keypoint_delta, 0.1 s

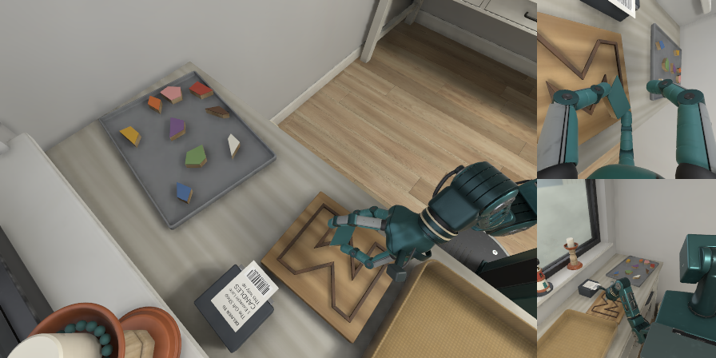R 158 555 179, -73 64 24, -12 -47 88, 57, tips 0 -35 153, 36 21 152, -29 17 153. Base. Camera 677, 0 88 47, 100 0 0

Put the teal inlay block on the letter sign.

R508501494499493515504507490t500503499i500500500m504497499
